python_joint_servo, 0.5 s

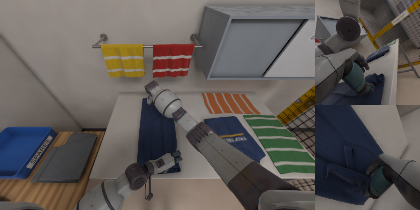R joints 54 3 -45 61 17 -76 -59, 825 -12 57, 39 -61 -69, 17 78 -60, 49, tips 21 23 154, 30 92 154, 6 92 155. L joints -2 32 -44 123 37 -21 -23, 335 -102 49, 29 -51 -81, -41 70 -59, 51, tips 22 -21 153, 30 -92 154, 6 -92 154. Torso joints 563. Base. Head 0 46. Camera 117 0 764, 69 0 -72, 0 -100 0
right.servo_j([0.944, 0.051, -0.779, 1.064, 0.290, -1.329, -1.026])
right.gripper.move(0.049)
right.move_thumb(0.021, 0.023, 0.154)
right.move_index(0.030, 0.092, 0.154)
right.move_middle(0.006, 0.092, 0.155)
left.servo_j([-0.037, 0.556, -0.769, 2.145, 0.643, -0.370, -0.409])
left.gripper.move(0.051)
left.move_thumb(0.022, -0.021, 0.153)
left.move_index(0.030, -0.092, 0.154)
left.move_middle(0.006, -0.092, 0.154)
torso.move(0.563)
base.move(0.000, 0.000, 0.000)
head.move(-0.002, 0.804)

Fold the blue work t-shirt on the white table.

right.servo_j([0.861, 0.110, -0.672, 1.282, 0.308, -1.337, -0.871])
right.move_thumb(0.021, 0.024, 0.154)
right.move_index(0.030, 0.093, 0.155)
left.servo_j([-0.115, 0.555, -0.581, 2.305, 0.550, -0.628, -0.270])
left.gripper.move(0.048)
left.move_thumb(0.021, -0.024, 0.153)
left.move_index(0.030, -0.093, 0.154)
left.move_middle(0.006, -0.093, 0.154)
